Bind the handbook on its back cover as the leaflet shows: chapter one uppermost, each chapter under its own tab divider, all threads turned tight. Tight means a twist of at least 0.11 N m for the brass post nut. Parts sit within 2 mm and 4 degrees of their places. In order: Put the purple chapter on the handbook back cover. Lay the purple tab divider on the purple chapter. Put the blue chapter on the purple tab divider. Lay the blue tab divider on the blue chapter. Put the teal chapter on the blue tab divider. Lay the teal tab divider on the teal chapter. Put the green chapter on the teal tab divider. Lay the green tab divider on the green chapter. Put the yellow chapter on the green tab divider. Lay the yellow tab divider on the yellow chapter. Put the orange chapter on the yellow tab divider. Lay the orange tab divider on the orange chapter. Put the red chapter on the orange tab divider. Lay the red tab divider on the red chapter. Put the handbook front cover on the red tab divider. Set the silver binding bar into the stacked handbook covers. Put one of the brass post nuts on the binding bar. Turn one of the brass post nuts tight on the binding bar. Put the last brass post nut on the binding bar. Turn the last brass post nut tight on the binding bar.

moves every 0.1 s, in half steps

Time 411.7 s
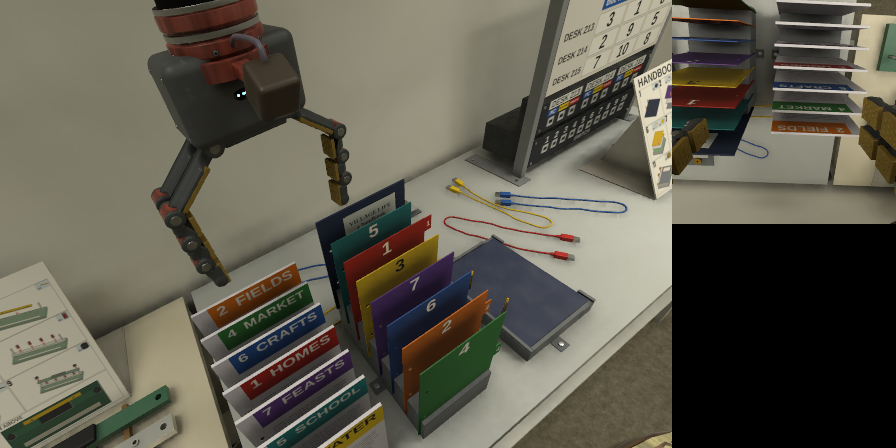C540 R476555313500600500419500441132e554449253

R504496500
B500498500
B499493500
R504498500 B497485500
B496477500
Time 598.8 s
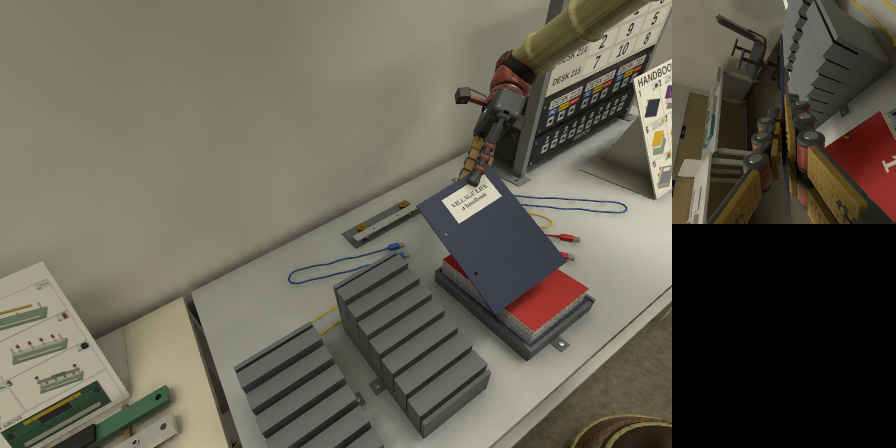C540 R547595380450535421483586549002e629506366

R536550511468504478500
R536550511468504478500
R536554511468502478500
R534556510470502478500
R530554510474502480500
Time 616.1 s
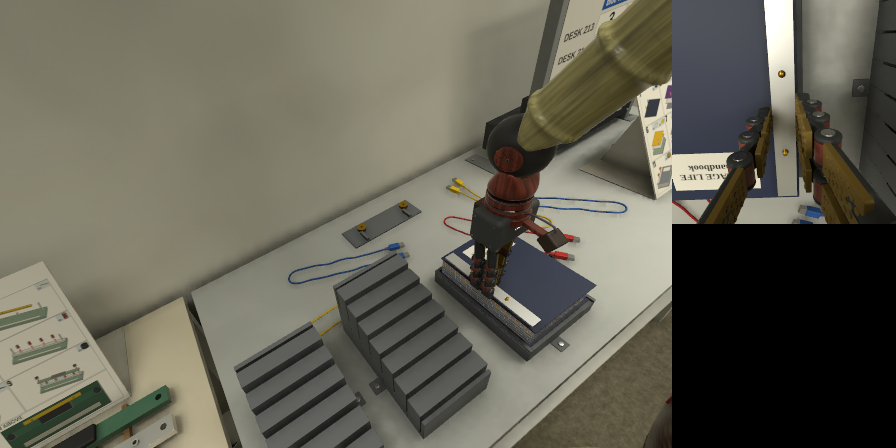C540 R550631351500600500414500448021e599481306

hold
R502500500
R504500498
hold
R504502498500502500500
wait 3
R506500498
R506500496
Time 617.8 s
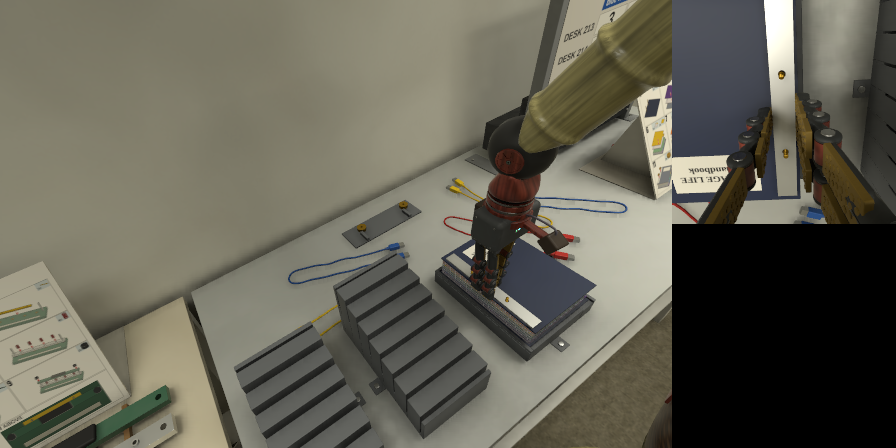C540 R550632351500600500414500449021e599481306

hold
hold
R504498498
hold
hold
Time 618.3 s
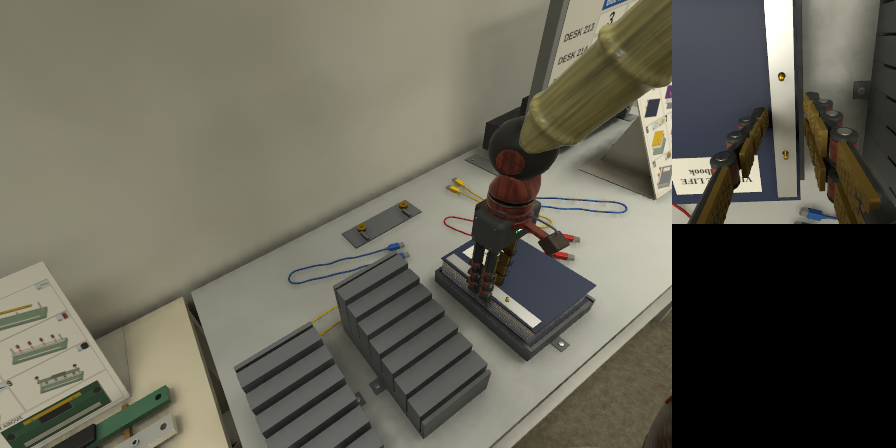C540 R550632351500600500414500449039e599481306

hold
R502494500
R502478502e506498494
R500462508500494500500e510490492
R492456532500476500500e504494506
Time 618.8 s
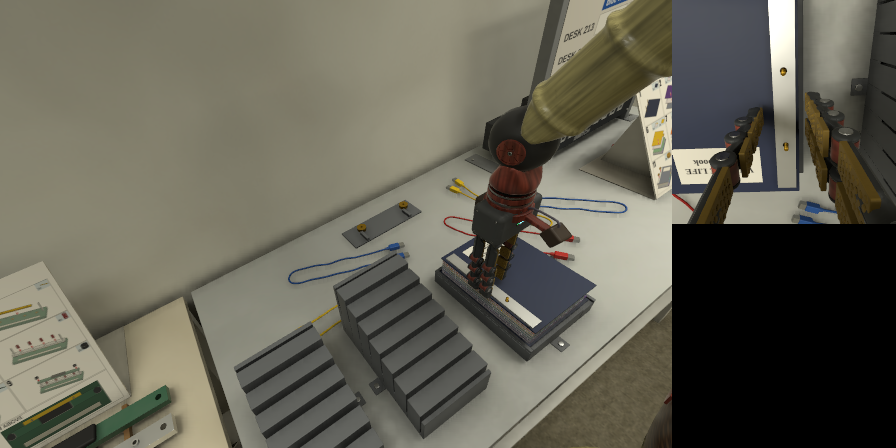C540 R550627352500600500416500446040e601480304

R485464560500454500500e488502528
R477482586498436500500e477518550
R471492600500424500500e469530562
R470498606500418500500e465538567
R470498608502416500500
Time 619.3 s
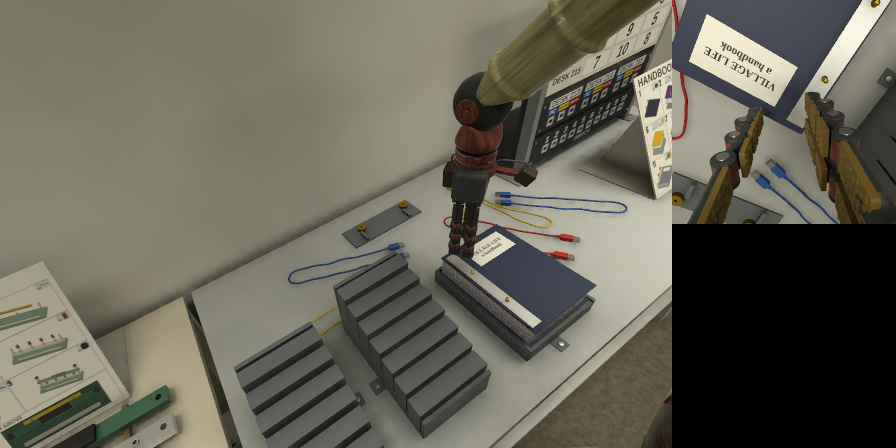C540 R543625375500600499462499408040e596484316

R472500606502416500500
R472502606502416502500
R470504606502416502500
R470506608502418502500
R470506606502418502500
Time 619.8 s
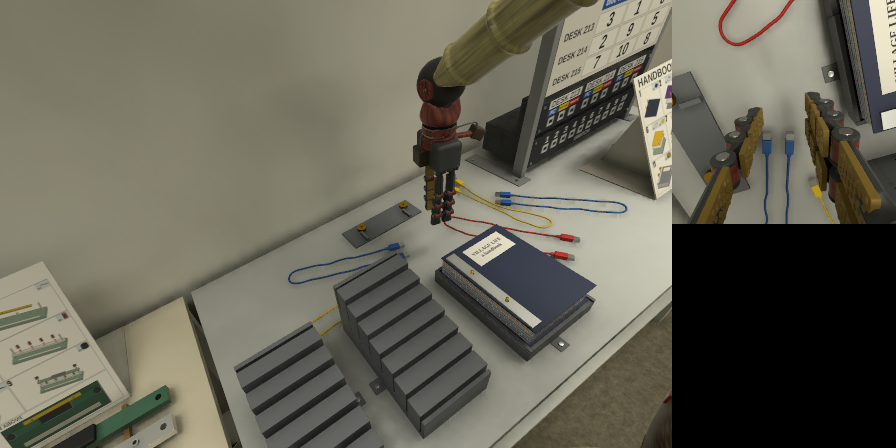C540 R534626403500600498534498406040e589496333

R472506606502416502500
R470506606504416502500
R472508606504418502500
R473510596504424502500
R475514584502432502500
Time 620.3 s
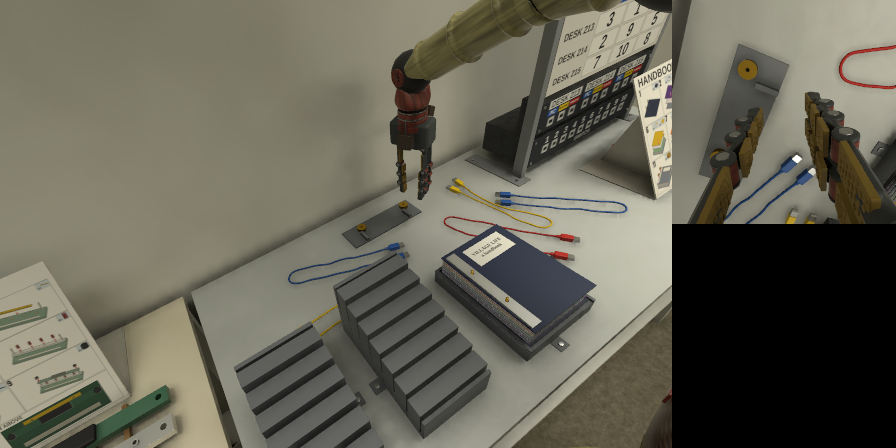C540 R527629429500600499587499450040e582513350

R481518568502446502500
R485524554502458502500
R490528534502472502500
R494528516502484502500
R500516504
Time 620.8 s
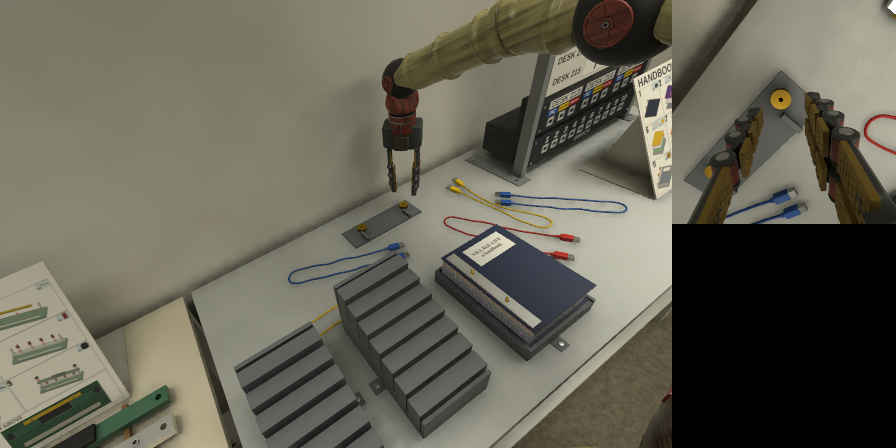C540 R523636440500600499597500477040e579528358

R502504500
hold
R502496498502500500500
hold
hold
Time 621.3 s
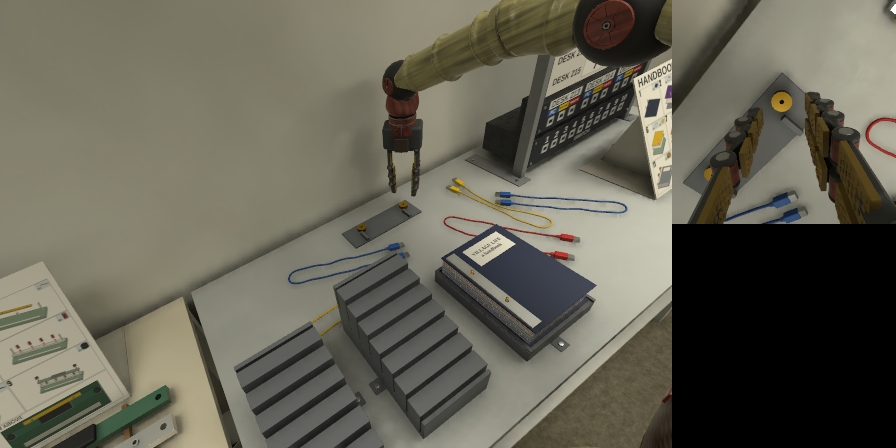C540 R523637440500600500597500477040e579528358

R500516498
R498534498
R498544496
R498532498
R502524498
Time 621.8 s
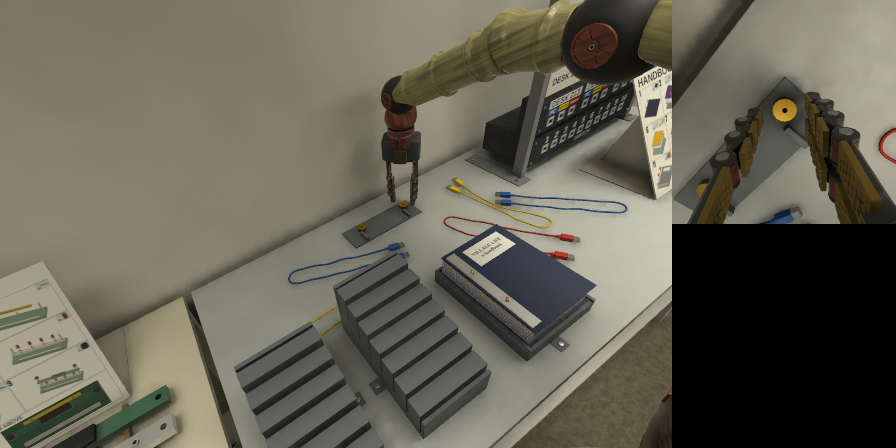C540 R522645440500600500597500477040e577533359

R504520498
R504518498500500502500
R502514498
hold
hold
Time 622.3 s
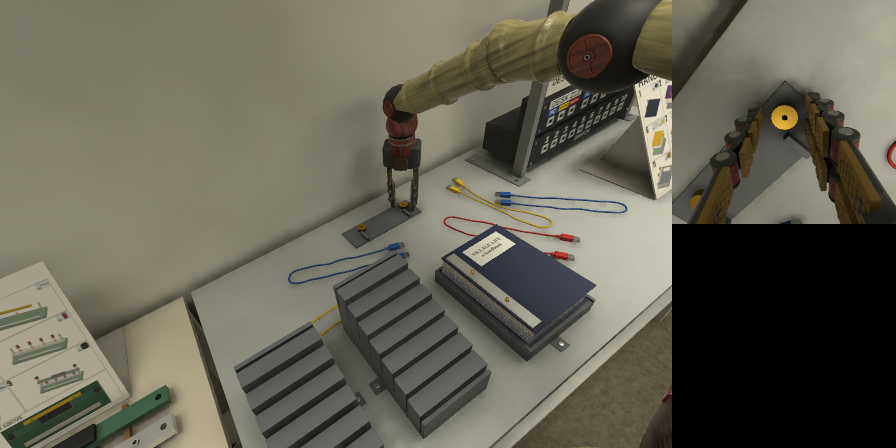C540 R523649440499600500597501477040e577536360

hold
R504496498500500500460
hold
hold
hold
R502496498
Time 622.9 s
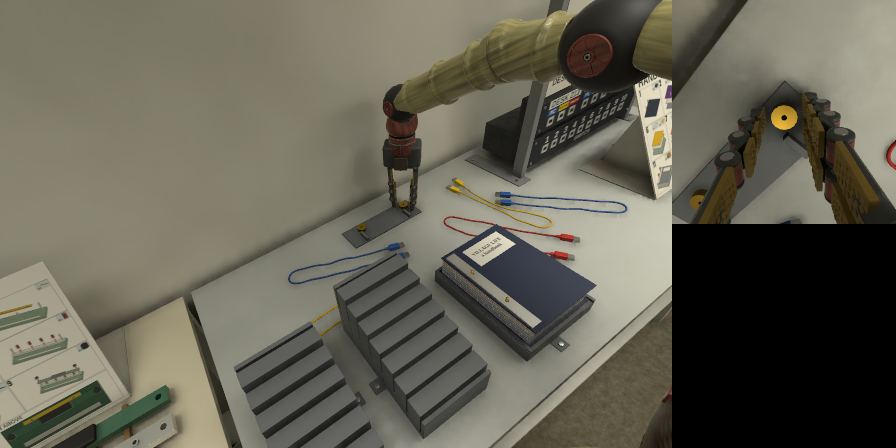C540 R523649440499600500597500477031e577536360

hold
hold
hold
hold
hold
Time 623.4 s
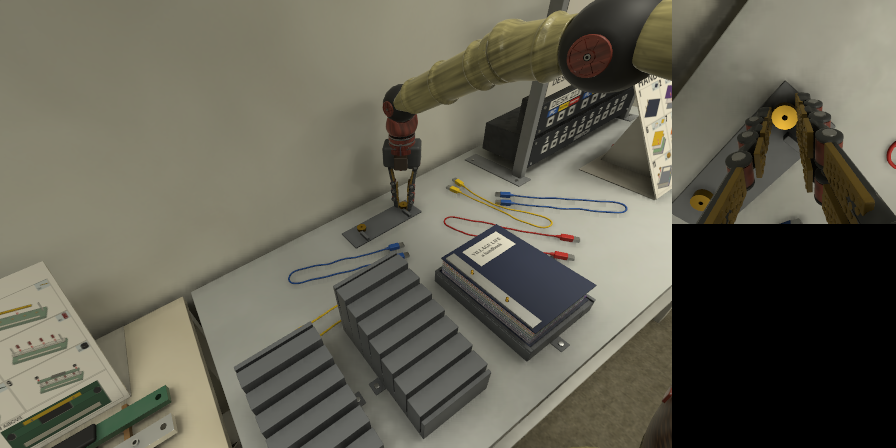C540 R523649440499600500597500477022e577536360

hold
hold
R502478498
R504458494
R512444476502494500500
R523448450500488500500
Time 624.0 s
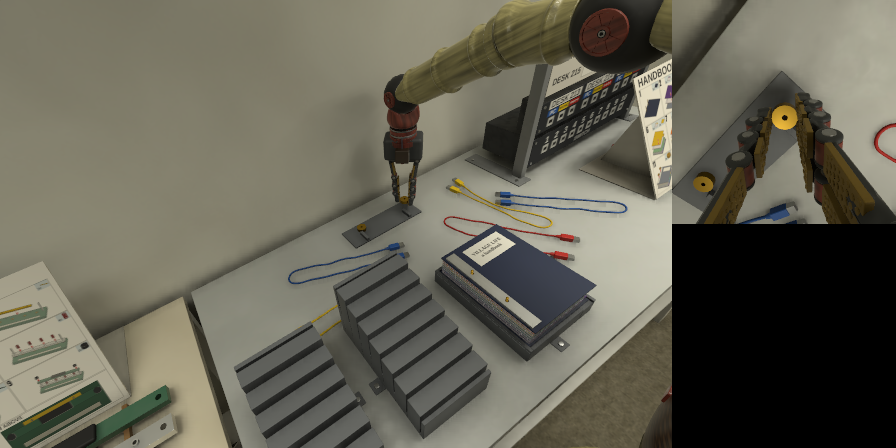C540 R524642437499600501598501479022e578530358

R533452426500482500500
R539456411498478500500
R543464405498476498500
R545468403498474498500
R545472401498474498500
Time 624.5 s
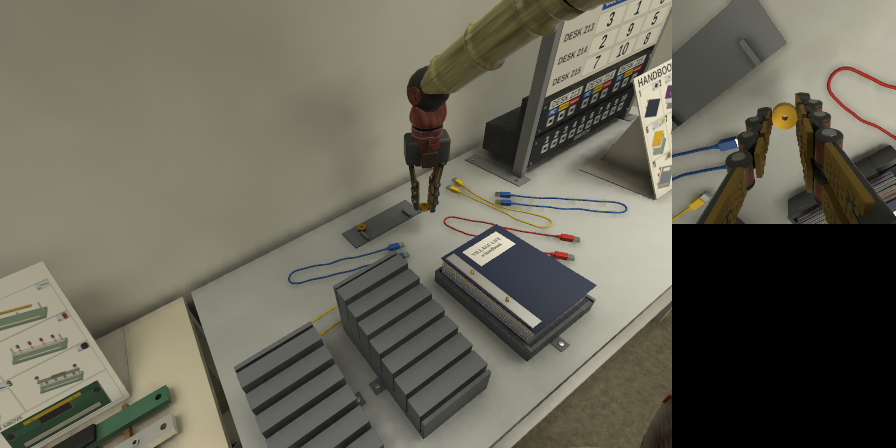C540 R533633414499600501600501499022e585507344

R543472399498474498500
R543472399498474498500
R545472401498474498500
R545474401496474500500
R545476401496474500500
